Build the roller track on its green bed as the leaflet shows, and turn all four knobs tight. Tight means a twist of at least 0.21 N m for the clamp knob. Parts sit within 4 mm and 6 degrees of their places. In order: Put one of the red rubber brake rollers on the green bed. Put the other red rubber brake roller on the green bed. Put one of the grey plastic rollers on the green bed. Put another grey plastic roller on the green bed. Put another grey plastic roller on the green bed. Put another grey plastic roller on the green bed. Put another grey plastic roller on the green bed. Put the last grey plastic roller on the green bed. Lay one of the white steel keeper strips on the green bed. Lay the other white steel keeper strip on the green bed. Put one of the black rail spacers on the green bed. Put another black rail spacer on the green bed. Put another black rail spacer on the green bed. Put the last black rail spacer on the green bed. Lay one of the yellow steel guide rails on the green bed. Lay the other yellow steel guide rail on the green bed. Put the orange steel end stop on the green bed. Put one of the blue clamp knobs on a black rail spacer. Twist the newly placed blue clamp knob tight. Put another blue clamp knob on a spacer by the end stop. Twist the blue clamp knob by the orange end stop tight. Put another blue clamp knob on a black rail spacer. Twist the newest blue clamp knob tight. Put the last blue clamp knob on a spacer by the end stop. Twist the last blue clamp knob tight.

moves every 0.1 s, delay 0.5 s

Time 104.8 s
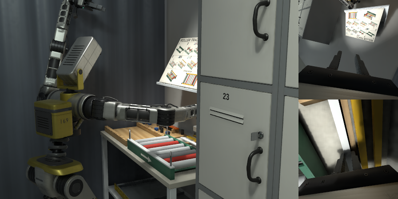C509 R571636663506600503590493542020e516580611 L437451720593528476522513597041e374503710

R467469502504500492500
R474461500501499498500
R481460496499500504500
R485465490497500508500
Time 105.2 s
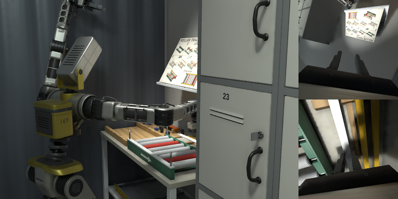C509 R563628662521598508588478542020e512577598 L437451720593528476522513597041e374503710

R486476483496499511500
R486487476495499513500
R488496475495500512500
R491501480496500509500
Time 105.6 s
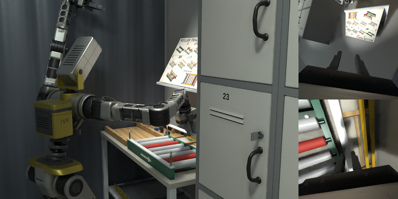C509 R551612662526596510587472541020e509575592 L437451720593528476522513597041e374503710

R494503488497500506500
R497503495
R499502499
R500502500
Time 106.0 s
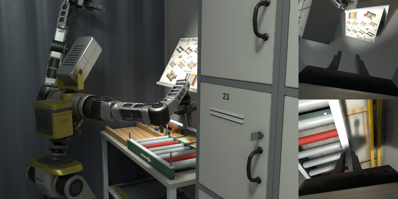C509 R546605654511599505590488542020e509574591 L437451720593528476522513597041e374503710

R500502500
hold
R500501500
hold
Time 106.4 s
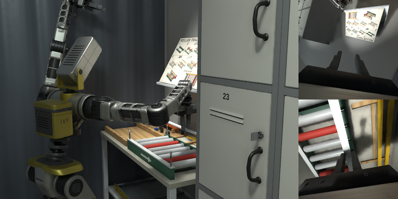C509 R544607649503600502590496543020e507574589 L437451720593528476522513597041e374503710

hold
hold
R504500503
R509502505
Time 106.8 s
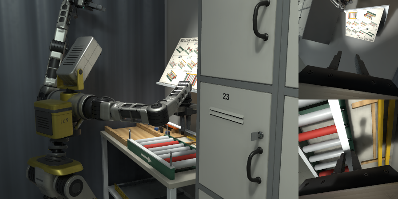C509 R544608649504600502590496543020e507574589 L437451720593528476522513597041e374503710

R510502505500501500500
R507502504
R504503502
R501504501
R500503500
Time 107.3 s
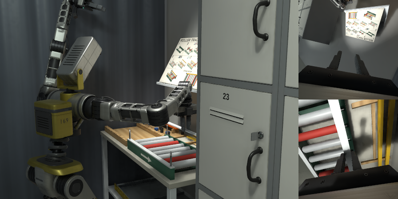C509 R545608650504600502590496543020e508574590 L437451720593528476522513597041e374503710

R500503500
R500504500
R500505500
R500505500
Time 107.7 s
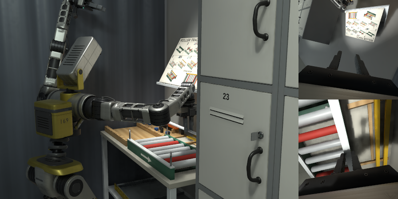C509 R548609652504600502591496542020e509574592 L437451720593528476522513597041e374503710

R500506500
R499505498
R499503497
R499502498
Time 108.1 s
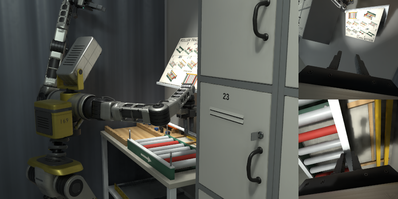C509 R548611652504600502591496542020e509574591 L437451720593528476522513597041e374503710

hold
hold
hold
R501500500500500500500
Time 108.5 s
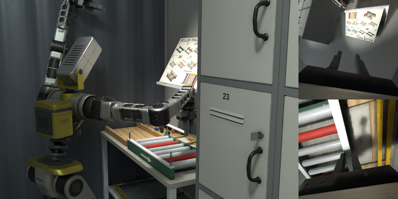C509 R548614651504600502591496542020e508575590 L437451720593528476522513597041e374503710

R502501501
R501501500
R499501499
R499501499500501500500
R499502500
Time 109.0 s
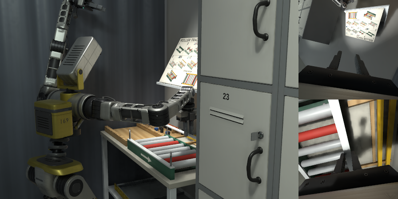C509 R548614651504600502591496542020e508575590 L437451720593528476522513597041e374503710

R500502501
R501502502500500500500
hold
R499501501
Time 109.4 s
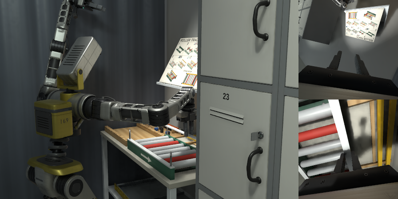C509 R548615651504600502591495542020e508575590 L437451720593528476522513597041e374503710

R498501500
R498501499500501500500
hold
R501500500500500501500
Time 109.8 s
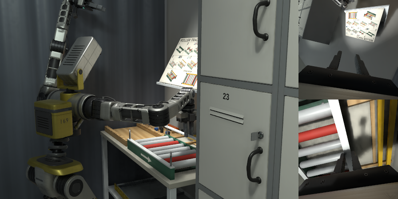C509 R548616652504600502591496542020e508575591 L437451720593528476522513597041e374503710

hold
hold
hold
R502499500
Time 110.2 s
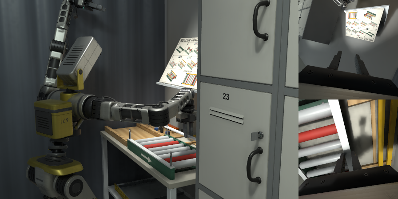C509 R548616652504600502591495542020e508575590 L437451720593528476522513597041e374503710

R503500501
R503500501500499499500
R503501500
R502501500501500499500
R501501499
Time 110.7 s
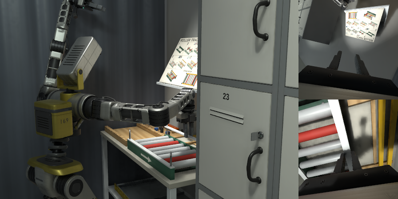C509 R548616652503600502591496542020e508575591 L437451720593528476522513597041e374503710

R499501499500501499500
hold
R499500500500501500500
R499500500
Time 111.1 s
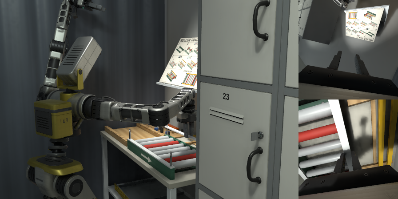C509 R548617651503600502590496542020e508575591 L437451720593528476522513597041e374503710

R500500501
R501501502
R501501503500500500500
R502500502
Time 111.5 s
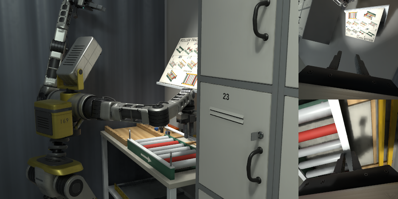C509 R548617651504600502591496542020e508575590 L437451720593528476522513597041e374503710

R502500502500500500500
hold
R500500502
R499501502
R498501501501501499500
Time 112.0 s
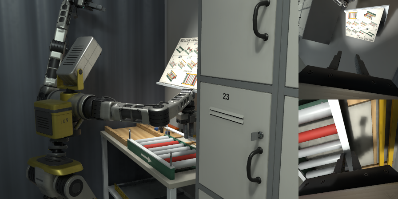C509 R548618652503600502591496542020e508575591 L437451720593528476522513597041e374503710

hold
R498500501
R499500501
R500500501
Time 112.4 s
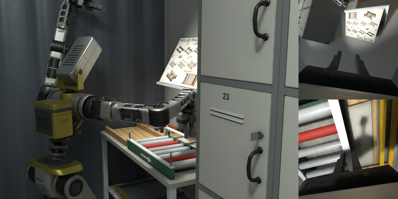C509 R548618652503600501591496542020e509575591 L437451720593528476522513597041e374503710

R501500501
hold
R501500500500500500500
hold
hold
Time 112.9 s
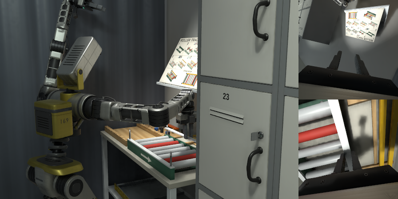C509 R548618652504600501591495542020e508575590 L437451720593528476522513597041e374503710

R500508500
R500517500
R500520500
R500516500
R500511500
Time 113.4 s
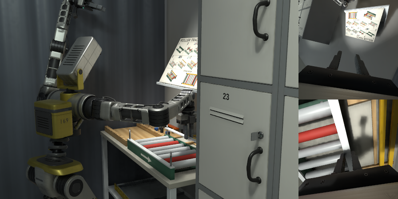C509 R548618652504600502591496542020e508575590 L437451720593528476522513597041e374503710

R500506500
R500503500
hold
hold
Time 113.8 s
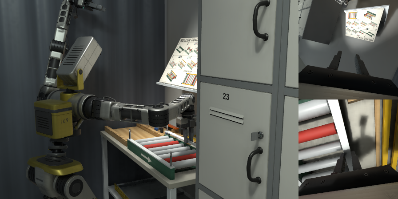C509 R548625652504600502591496542020e508576590 L437451720593528476522513597041e374503710

R500501500500500500510
hold
R500501500
hold
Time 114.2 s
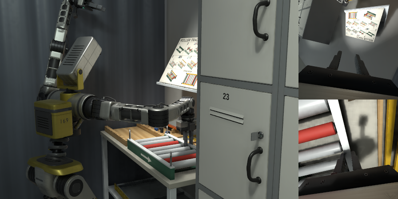C509 R548627652504600502591496542020e508576590 L437451720593528476522513597041e374503710

R500498500
R499490501
R497480504500499500500
R488475514499494500500
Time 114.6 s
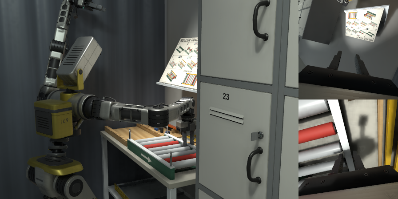C509 R548628652504600502591496542030e508576590 L437451720593528476522513597041e374503710

R480475525497487499500
R480483536494476496500
R484493544492467494500
R490502549492461492500
R496506551493459491500
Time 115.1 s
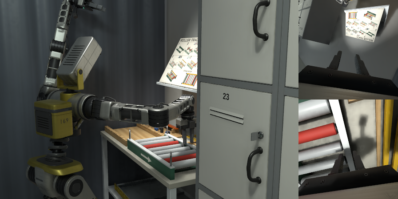C509 R547623652504600502591496542030e508576590 L437451720593528476522513597041e374503710

R501508552494459490500
R504509553496461490500e505500538
R507509553498464490500
R510508553500466490500
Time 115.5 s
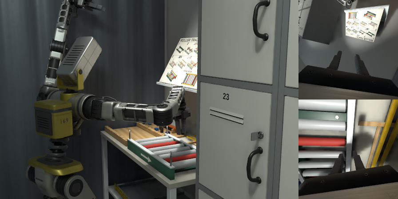C509 R539616670511599495565496576030e515577607 L437451720593528476521513597041e374503710

R511508554501469491500
R512507554502471492500
R512505554503472492500
R512504554503473493500
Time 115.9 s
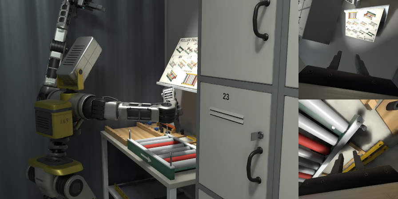C509 R539619690526596498517498599030e518578621 L437451720593528476521513597041e374503709

R512504553504474493500
R512504549505476494500
R510503538504481496500
R507502527503487497500
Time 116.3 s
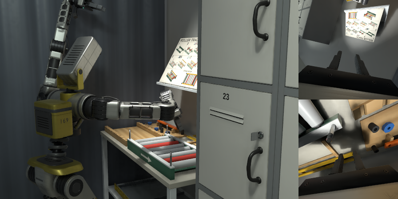C509 R544622714537592513469499595030e518579635 L437451720593528476521513597041e374503709

R504502514
R502504504
R501504500501500500500
hold
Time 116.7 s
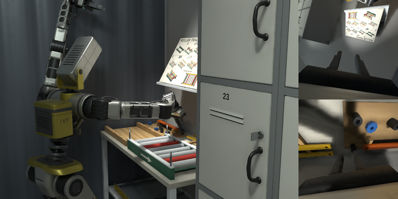C509 R550624739536587534432500573030e514581651 L437451720593528476521513597041e374503709

R500501499
hold
hold
hold
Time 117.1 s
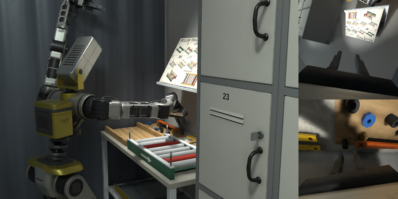C509 R551625745535585538426500567030e513582654 L437451720593528476521513597041e374503709

R500502497
R500505495
R500508496
R500511498
R500514500
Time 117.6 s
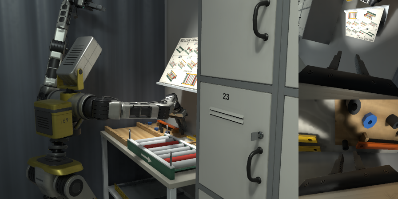C509 R551626744535585539426500567030e513582653 L437451720593528476522513597041e374503709

R500517500
R500514500
R500509500
R500505500
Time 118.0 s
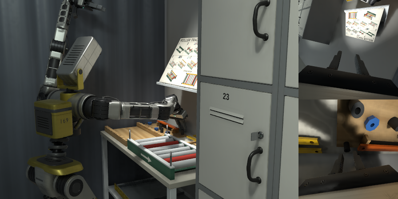C509 R551628743535585539426500567030e514583652 L437451720593528476522513597041e374503709

hold
hold
hold
R500499500500500500470
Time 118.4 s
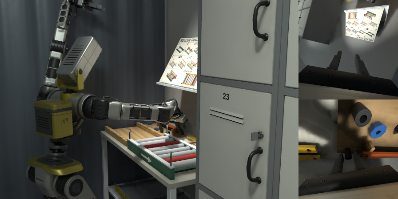C509 R551634743535585539426500567030e513586652 L437451720593528476522513597041e374503709

hold
R500500500
hold
R500496498500501500500
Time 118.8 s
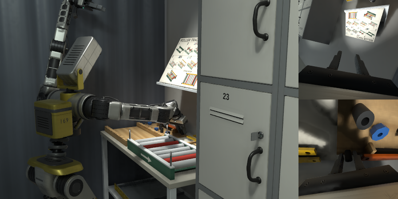C509 R551636743535585539426500567030e513586652 L437451720593528476522513597041e374503709

R501488495500503500500
R503480486500506500500
R505476473500510500500
R507477460500513500500
R508481452500513501500
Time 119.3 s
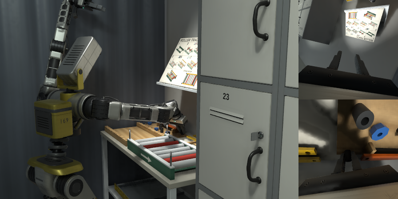C509 R551635743535585539426500567019e513586651 L437451720593528476522513597041e374503709

R509485449500511501500
R509488448499510500500
R508490448499509500500
R508491448500508500500
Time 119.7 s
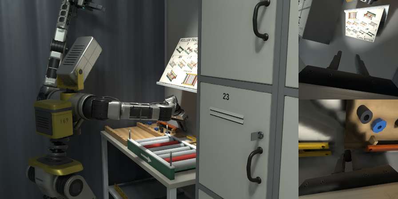C509 R553625731541585534436500577019e516582642 L437451720593528476522513597041e374503709

R509492447500508501500
R509492447500507501500
R509492448499506500500
R509492448499506500500
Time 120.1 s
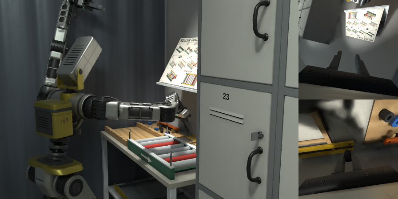C509 R556619709545585527449500586019e518579623 L437451720593528476522513597041e374503709

R509493448500506500500
R509493448500506500500
R509493448500506500500
R509492448500506500500
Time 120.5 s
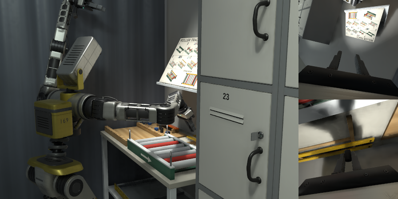C509 R560616685548585522459500591019e514577604 L437451720593528476522513597041e374503709

R509492448500506500500
R509493448499506501500
R509493447499506500500
R509493447500507500500e477499477
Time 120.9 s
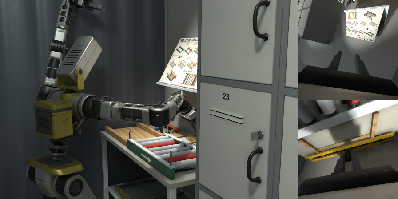C509 R563613665549585518466500594019e509575591 L437451720593528476522513597041e374503709

R508492447500507500500e479501480
R509492448500507500500
R509493448500508500500
R508493450500508500500
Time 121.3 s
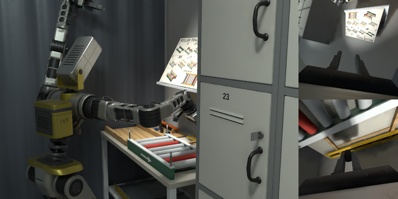C509 R567609639551585513476500597019e496572575 L437451720593528476522513597041e374503709

R507494457499506500500
R505495467499505500500
R503498480
R502500492
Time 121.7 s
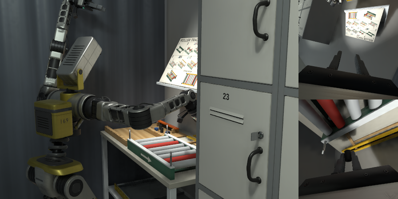C509 R571606616552585507487500599019e487572567 L437451720593528476522513597041e374503710

R501502499500501500500
R500503501
Re500504500
R500502500
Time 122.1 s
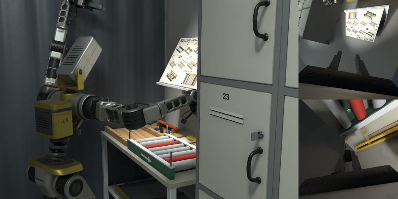C509 R573604601552585503494500600019e483571564 L437451720593528476522513597041e374503710

hold
hold
hold
R500503500
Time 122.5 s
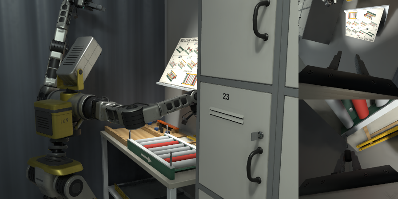C509 R573605601552585503495500600019e483571564 L437451720593528476522513597041e374503710

R501506500
R501507500
R500506500
R499505500
R500505500500499500500
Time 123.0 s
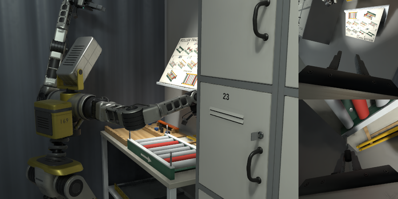C509 R573606601552585503495500600019e483572564 L437451720593528476522513597041e374503711

R501506499
R501508498
R501509497
hold
